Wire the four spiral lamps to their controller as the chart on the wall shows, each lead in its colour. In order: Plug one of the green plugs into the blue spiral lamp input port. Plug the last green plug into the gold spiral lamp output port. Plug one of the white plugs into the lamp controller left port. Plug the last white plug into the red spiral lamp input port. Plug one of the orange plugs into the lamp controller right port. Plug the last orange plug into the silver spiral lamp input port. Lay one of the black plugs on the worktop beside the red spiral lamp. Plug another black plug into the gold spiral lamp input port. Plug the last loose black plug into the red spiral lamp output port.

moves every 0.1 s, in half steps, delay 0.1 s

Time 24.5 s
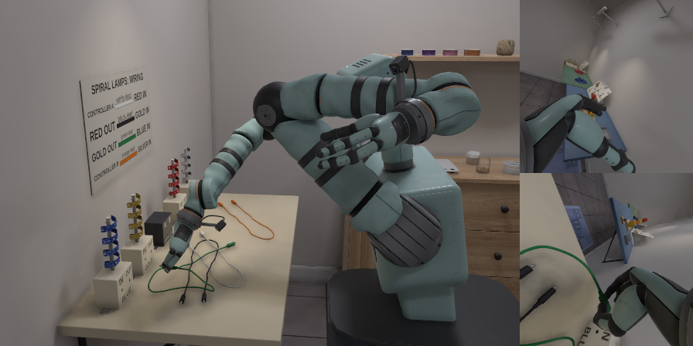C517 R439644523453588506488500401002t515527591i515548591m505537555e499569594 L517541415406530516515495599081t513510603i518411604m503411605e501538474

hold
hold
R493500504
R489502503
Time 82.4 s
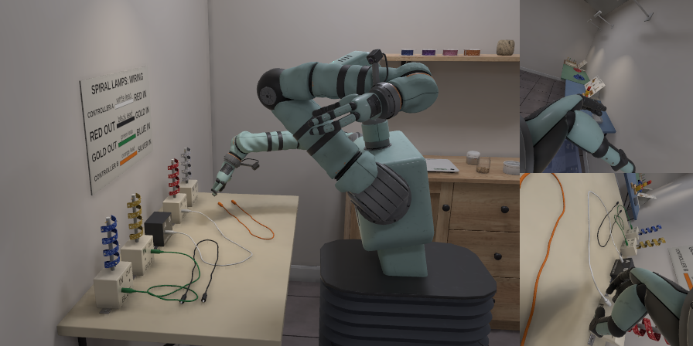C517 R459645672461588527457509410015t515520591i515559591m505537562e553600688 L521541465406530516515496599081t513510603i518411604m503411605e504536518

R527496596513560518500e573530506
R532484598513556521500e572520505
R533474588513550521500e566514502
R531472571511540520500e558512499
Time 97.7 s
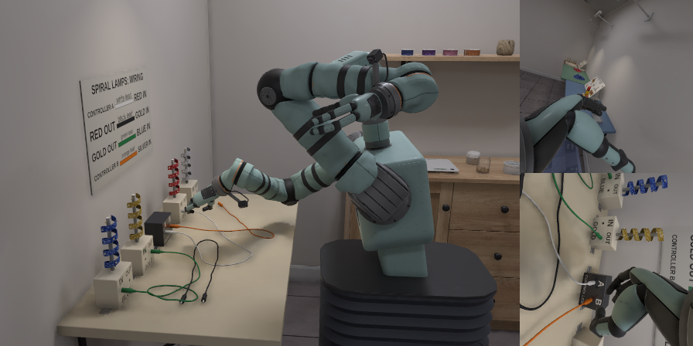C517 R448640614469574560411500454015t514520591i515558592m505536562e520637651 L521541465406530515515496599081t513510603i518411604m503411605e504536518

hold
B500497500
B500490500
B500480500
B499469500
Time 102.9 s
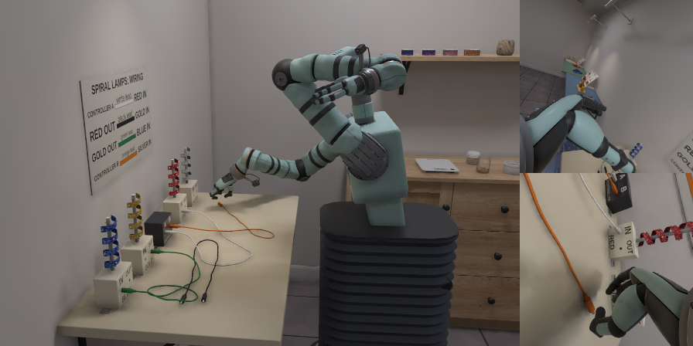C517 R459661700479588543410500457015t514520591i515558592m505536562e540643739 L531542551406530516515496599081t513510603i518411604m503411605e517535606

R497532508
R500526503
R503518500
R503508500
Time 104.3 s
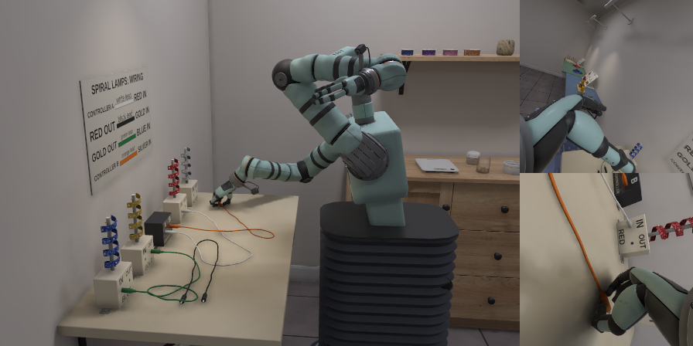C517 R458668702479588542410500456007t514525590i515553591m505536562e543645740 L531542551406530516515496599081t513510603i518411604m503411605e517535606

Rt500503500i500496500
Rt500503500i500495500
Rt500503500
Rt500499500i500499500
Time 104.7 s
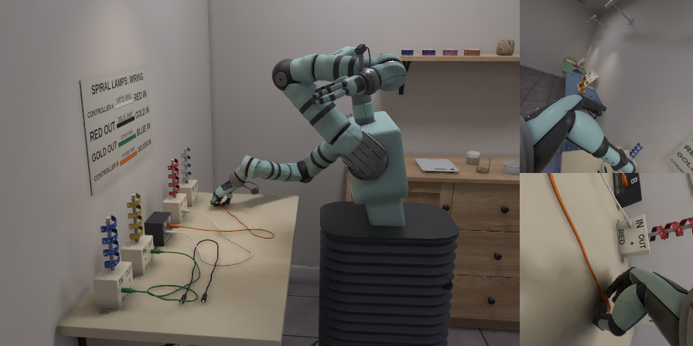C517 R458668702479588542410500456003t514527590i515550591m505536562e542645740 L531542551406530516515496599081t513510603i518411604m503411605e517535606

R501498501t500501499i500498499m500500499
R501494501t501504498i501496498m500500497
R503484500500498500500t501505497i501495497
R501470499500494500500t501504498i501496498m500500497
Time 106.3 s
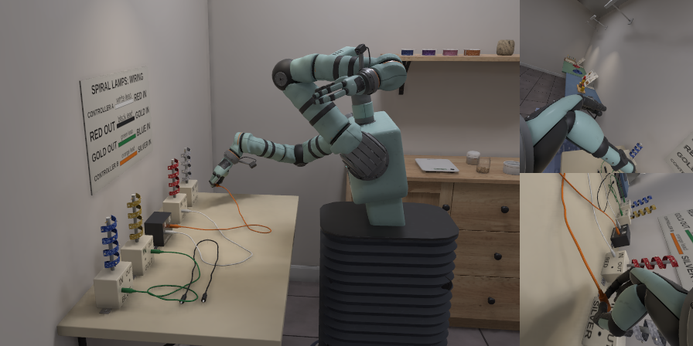C517 R453649704459588524450500414002t515528590i516548591m505537555e539630752 L531541551406530516515496599081t513510603i518411604m503411605e517535606

R487498504499466501500i501494497
R486500500499468501500t500506497
R476504496500472500500
R468508493501478501500
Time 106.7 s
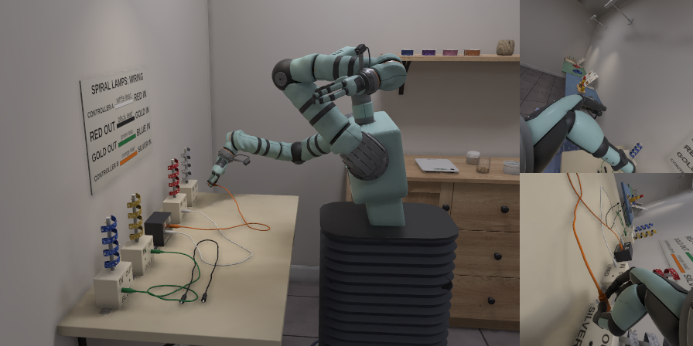C517 R449649705454588511474499403002t515528590i516548592m505537553e537627751 L531541551406530516515496599081t513510603i518411604m503411605e517535606

R468508490501484501500
R473506490500490500500
R487502493500494500500
Rt500505498m500501499
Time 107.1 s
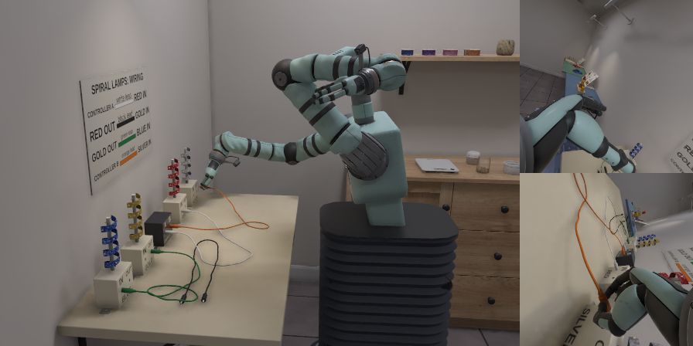C517 R442651703453588505487499401002t515528590i516548592m505537553e530627745 L531541551406530516515496599081t513510603i518411604m503411605e517535606

Rt500503499i500496498m500501500
Ri500497499m500500501
Rm500499502
Rm500499502
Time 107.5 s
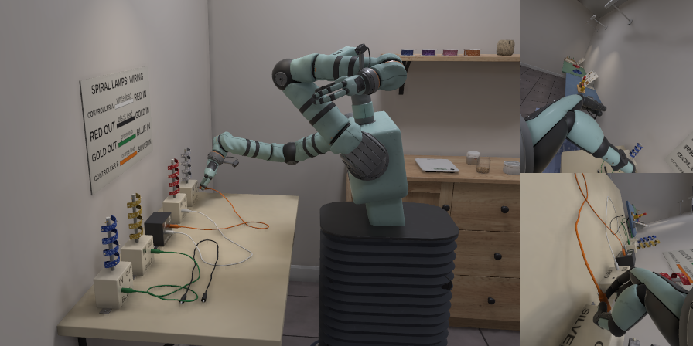C517 R441651703453588505488499401002t515528590i515548592m505538553e530627745 L531541551406530516515496599081t513510603i518411604m503411605e517535606

Rm500500502
hold
hold
R499508499
R496520499
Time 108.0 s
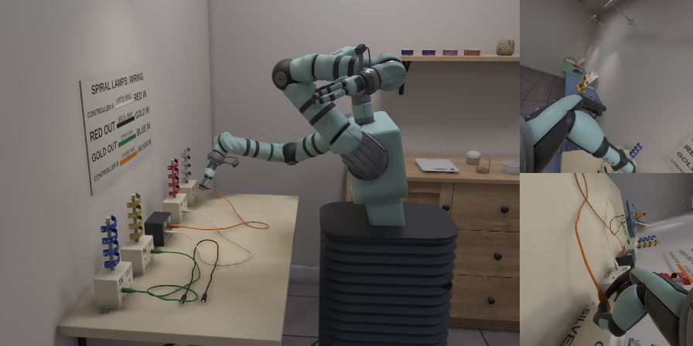C517 R441652703453588505488499401002t515528590i515548592m505537555e530627745 L531541551406530516515496599081t513510603i518411604m503411605e517535606

R494526500503500500500
R496524499
R499518499
R499512501
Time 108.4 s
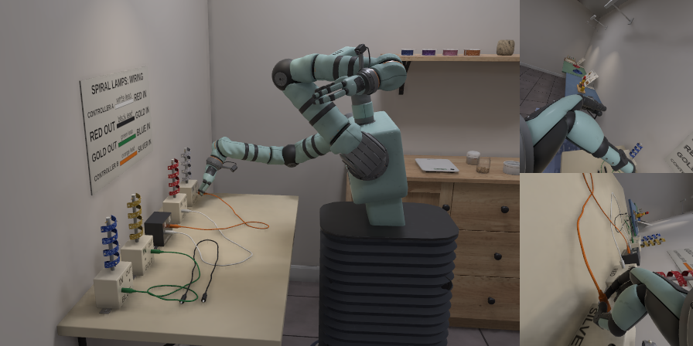C517 R440657703453588506488501401002t515528590i515548592m505537556e530629742 L531541551406530516515496599081t513510603i518411604m503411605e517535606

R496506501
R493500499
R493496499
R494496500
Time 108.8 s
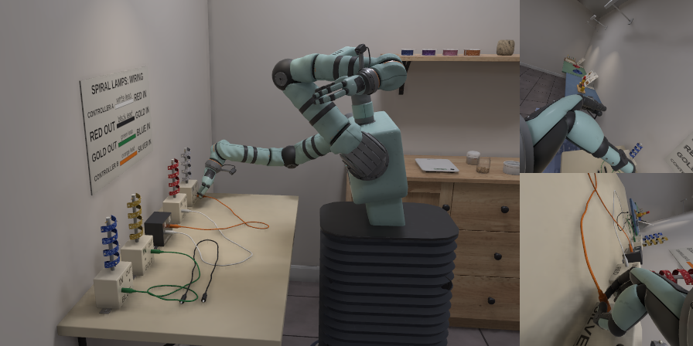C517 R439660703453588506488501401002t515528590i515548592m505537556e529629741 L531541551406530516515496599081t513510603i518411604m503411605e517535606

R494496500
R496496501
R497496500
Ri501496498
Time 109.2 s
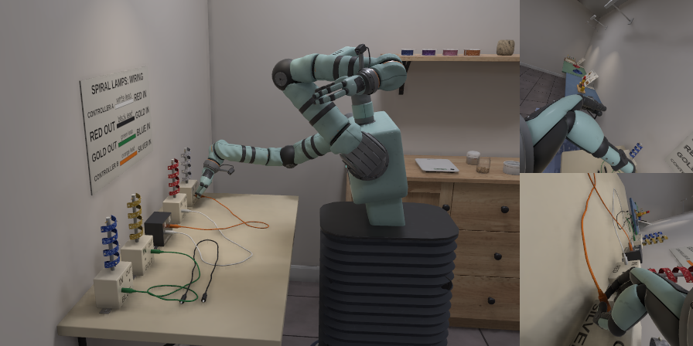C517 R437660703453588506488501401002t515528590i515548592m505537556e528629740 L531541551406530516515496599081t513510603i518411604m503411605e517535606

R500496500i501495497
Rt500504499m500500499
R500496500t500505498i501494497m500500498
Rt500506498
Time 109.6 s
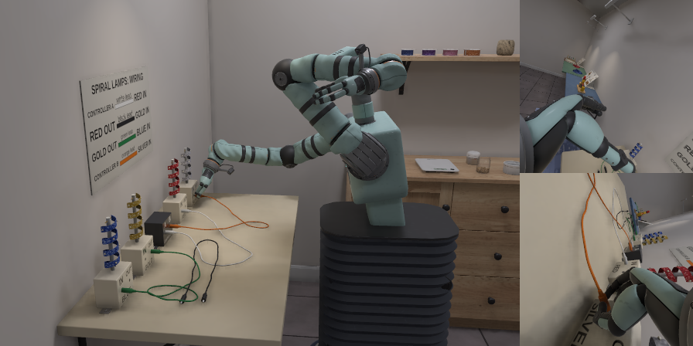C517 R437660703453588506488501401002t515528590i515548592m505537555e528628740 L531541551406530516515496599081t513510603i518411604m503411605e517535606

Rt500508496i502492495
R499496501t501514493i503487491
R497494503t502519490i504483488
R494494503
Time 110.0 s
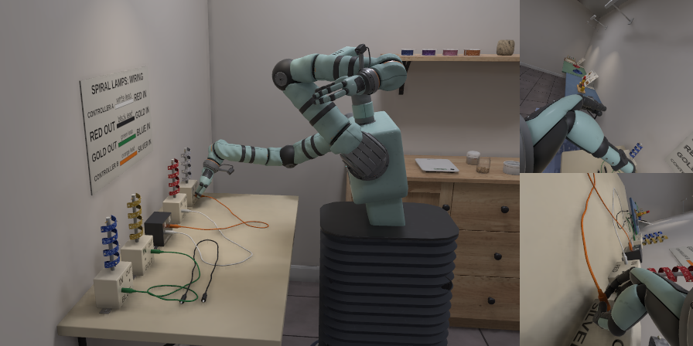C517 R437660703453588506488501401002t515528590i516548591m505537554e527628740 L531541551406530516515496599081t513510603i518411604m503411605e517535606

R491494506t502519489m500500499
R491496506i504482487
R490496507t501518489
R489496508500502500500
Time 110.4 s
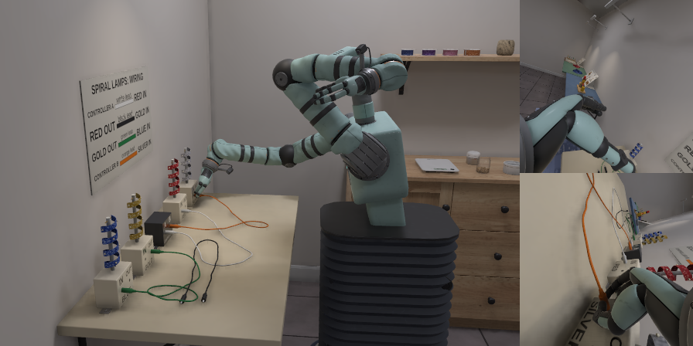C517 R436659703453588506489501401001t516529590i515548592m505537553e527628739 L532541550406530516515496599081t513510603i518411604m503411605e517535606

R487496507
R489498506
R491498506
R493496507
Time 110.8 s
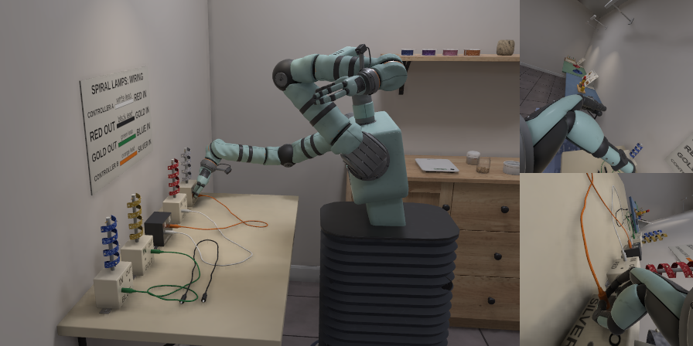C517 R434659704453588506488501401001t517529590i516548592m505537553e525627738 L531542551406530516515496599081t513510603i518411604m503411605e517535606

R491496506
hold
hold
R496496501t500509495i502490494
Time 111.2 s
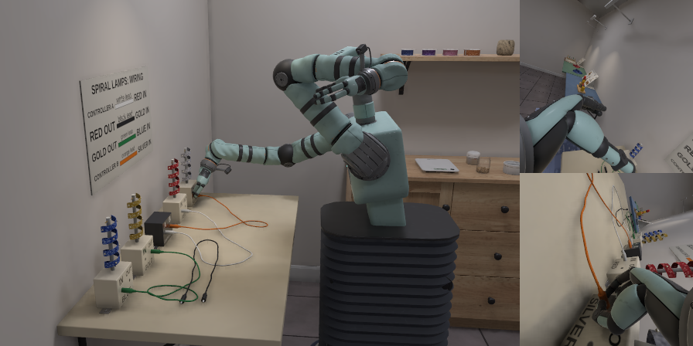C517 R434659704453588506488501401001t517529590i516548592m505537553e525627738 L532541551406530516515496599081t513510603i518411604m503411605e517535606

R499496499t499500500i500499500
R500496497t500499500i499501500
R501498496t499498500i497502500
R501496496t500498500i499502500
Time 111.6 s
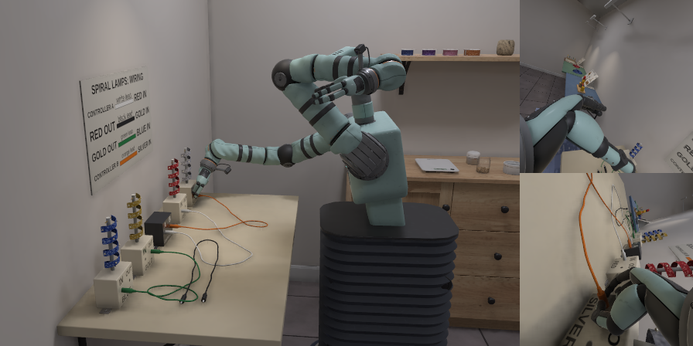C517 R434659704453588506488501401003t518528590i517549592m505537553e525627738 L531541551406530516515496599081t513510603i518411604m503411605e517535606

R504492496t499497500i499503500
R509482497t498492501i499509500m500499504
R514472497500502500500t496492501i498508500m500499506
R521460499t497495500m500499506
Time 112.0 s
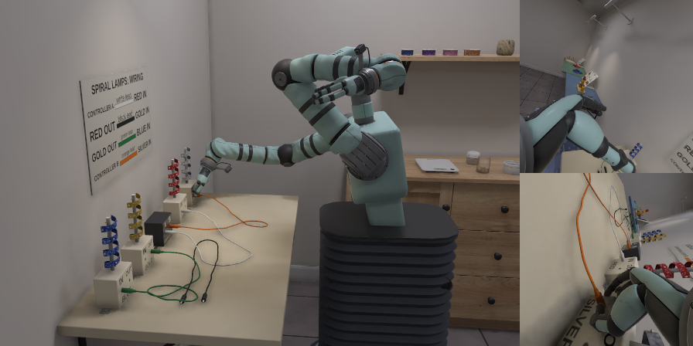C517 R434657703453588506488501401011t516522591i515555592m505537555e525627739 L531542551406530516515496599081t513510603i518411604m503411605e517535606

R528450503499504501500t498500500m500500505
R537442514500506506500m500500504
R548440529503506509500
R559446543501506513500
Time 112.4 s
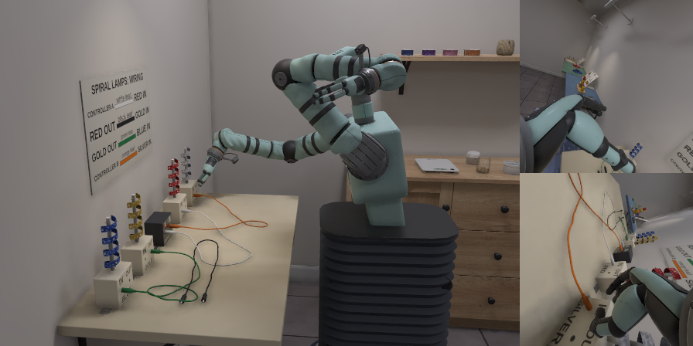C517 R441646706451587509484501401015t514520591i514559592m505536561e530625746 L531542551406530516515496599081t513510603i518411604m503411605e517535606

R566450556503506517500
R567452563503506517500
R567452563503508517500e577494550
R566454561504508518500
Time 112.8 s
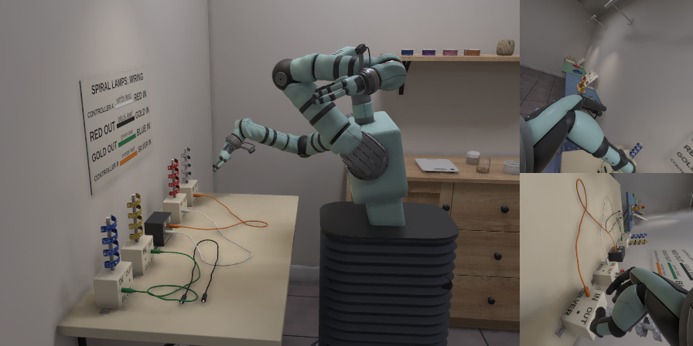C517 R455635718441579513478500402015t514520591i514559592m505536562e545623760 L531541551406530516515496599081t513510603i518411604m503411605e517535606

R566454561504508516500
R566452561503508511500
R565452563501508507500
R563452561501510501500e570468526
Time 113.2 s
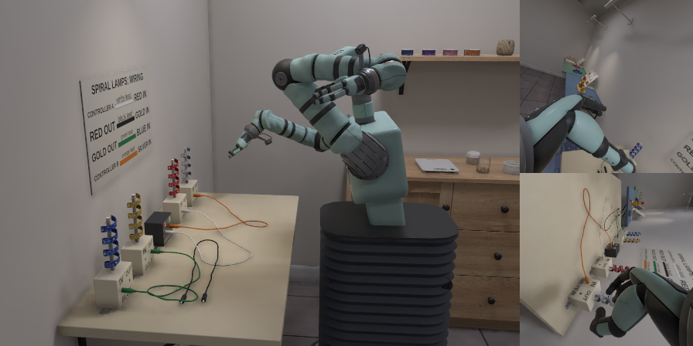C517 R469625732433572519472500404015t514520591i514559592m505536562e564619769 L531541551406530516515496599081t513510603i518411604m503411605e517535606

R563450561501510499500e568470520
R562450560500510500500
R560454558500510500500
R555458553501510499500
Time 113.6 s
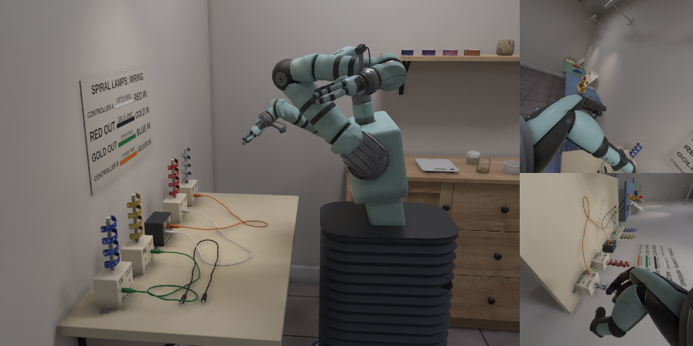C517 R483615746434572524465499406015t514520591i514559592m505536562e579613774 L531541551406530516515496599081t513510603i518411604m503411605e517535606

R548462546501508499500
R538470536501506499500
R529476527500506500500
R518484516
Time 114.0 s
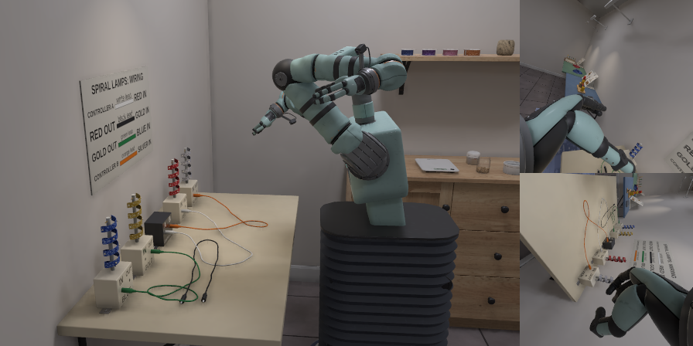C517 R492608755436572527460500408015t514520591i514559592m505536562e589610775 L531541551406530516515496599081t513510603i518411604m503411605e517535606

hold
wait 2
Lm500501500
R501496499 Li498500500m500513500
Li497500500m500540488
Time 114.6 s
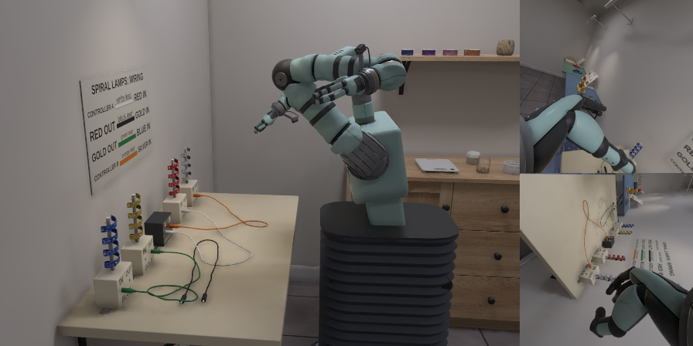C517 R494607757436572528459500409015t514520591i514559592m505536562e591610775 L531541551406530516515496599081t513510603i518411604m503411605e517535606

Li496500500m501546471
Li497500500m502535461
Lm502516469
Li499500500m501505484
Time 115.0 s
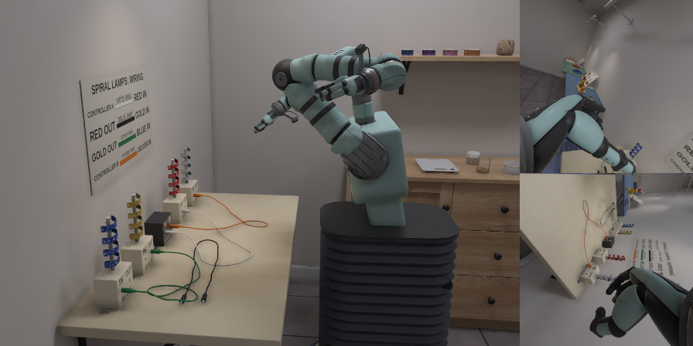C517 R494607757436572528459500409015t514520591i514559592m505536562e591610775 L531541551406530516515496599063t513510603i514411604m504459579e517535606

hold
hold
hold
L501494490496496499500
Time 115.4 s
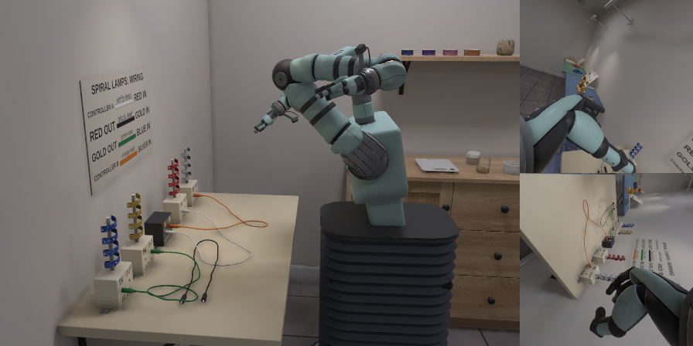C517 R494607757436572528459500409015t514520591i514559592m505536562e591610775 L531541551406530516515496599061t513510603i513411604m505464563e517535606

L499488482487488498500
L496480473480480497500
L495470466472474494500
L493462465459470490500e444558449
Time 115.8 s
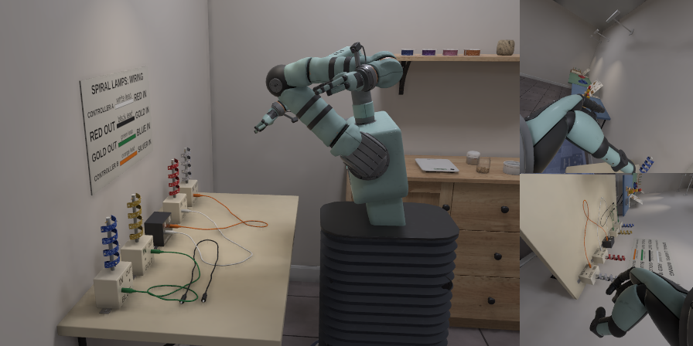C517 R494607757436572528459499409015t514520591i514559592m505536562e591610775 L530538547406534501504507600061t513510603i513411604m505464563e512539603

L488452467448468487500e437574433
L476442476438466480500e440590425
L460436488428468473500e444604415
L438438505420472464500e458616403
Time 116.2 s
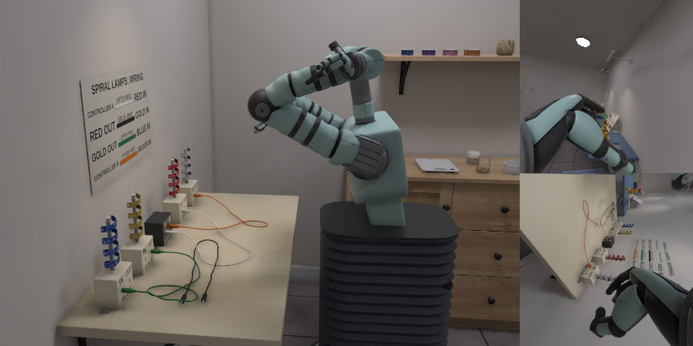C517 R494607757436572528459499409015t514520591i514559592m505536562e591610775 L526527540416539463485549586061t513510603i513411604m505464563e500554589

L411446523413478454500e474624391
L381470539410488446500e494628385
L353506550411498433500e514626383
L331550554414504421500e536618383
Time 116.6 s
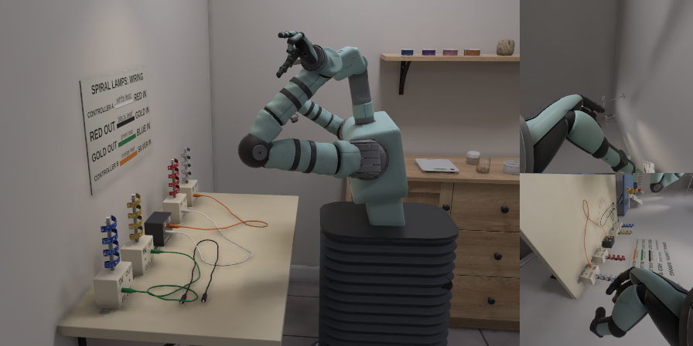C517 R494607757436572528459499409015t514520591i514559592m505536562e591610775 L504518545438531428504593536061t513510603i513411604m505464563e494579566

L323602548423510413500e555606384
L329652534434516408500e572588390
L344696518457524411500e586566393
L368734500488528416500e596538398
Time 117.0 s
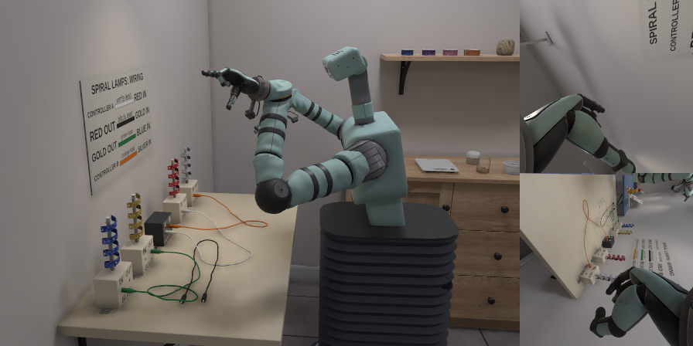C517 R493607757436572528459499409015t514520591i514559592m505536562e591611775 L466544555451524416564575484061t513510603i513411604m505464563e505602541

L410756477512520421500e597514407
L458754454525508425500e590496426
L500730441529496432500e580484441
L529696438527486442500e565476455
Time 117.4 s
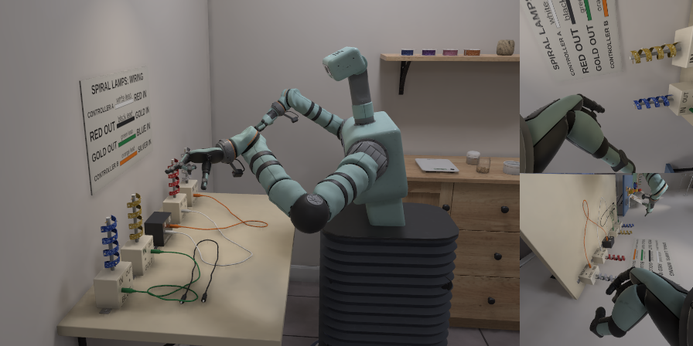C517 R494607757436572528459499409015t514520591i514559592m505536562e591610775 L450600548466556424593530480061t513510603i513411604m505464563e526606521

L543652444524482454500e548476469
L544608457519484468500e534480480
L533566471513488479500
L519526485
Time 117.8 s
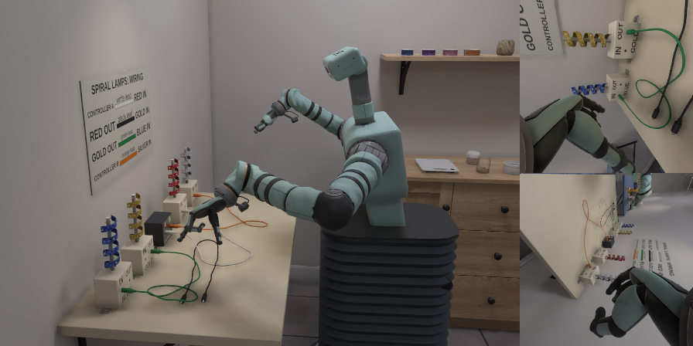C517 R494607757436572528459500409015t514520591i514559592m505536562e591610775 L459632537494573432600503494061t513510603i513411604m505464563e538601514

L507504496501498496500
hold
hold
hold
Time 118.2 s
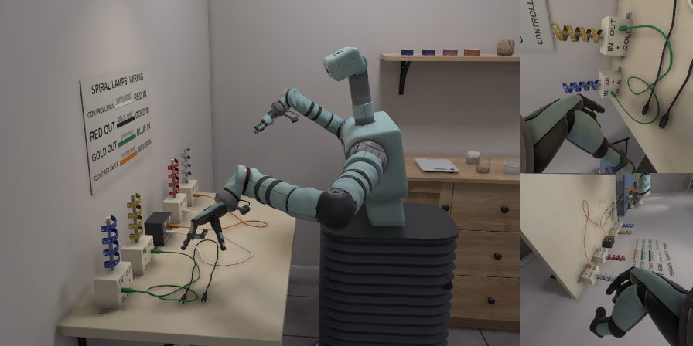C517 R494607757436572528459500409015t514520591i514559592m505536562e591610775 L461634537498574433600500496061t513510603i513411604m505464563e539601513

hold
hold
L504494499
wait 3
L504514499501500501500t500495501i500505501
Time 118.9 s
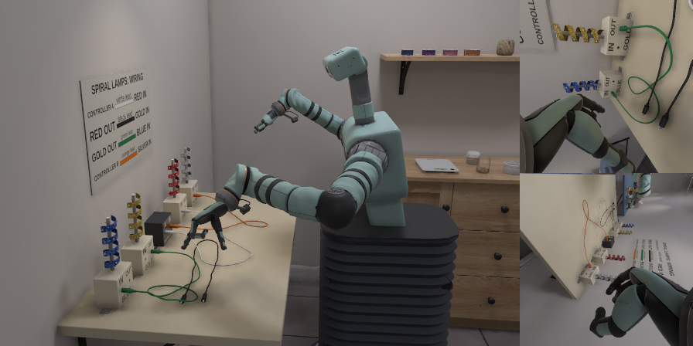C517 R494607757436572528459500409015t514520591i514559592m505536562e591610775 L461634536498574433600500496061t513510603i513411604m505464563e539600513

L507532496504500501500t500491500i500510499
L510538496504500501500t500489495i500511495
L510538496504500501500t500487489i500512488
L509538494506500500500t500488487i500511488
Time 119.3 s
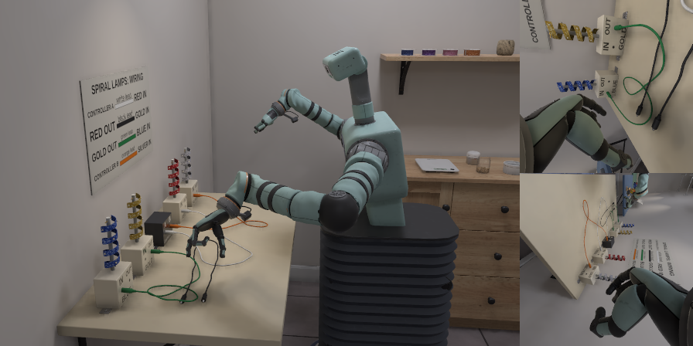C517 R494607757436572528459500409015t514520591i514559592m505536562e591610775 L462640536497576435600501496046t513502603i513422603m505464563e541602513

L509538494508500500500t500489491i500510492
L504536493508500500500t501489495i501510497
L501536490507500499500t501490498i501505499
L497536489t501496499i501505500
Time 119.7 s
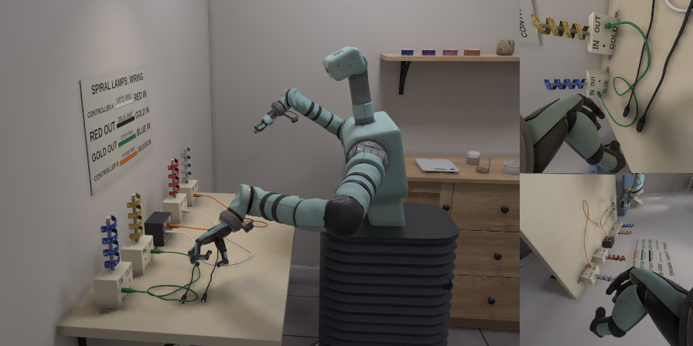C517 R494607757436572528459500409015t514520591i514559592m505536562e591610775 L463649535497579439600501496025t513487591i513435592m505464563e543605512

L492534486t500499500i500503500
L492530486i500503500
L494522489t500499500
L497510494t499500500i500501500
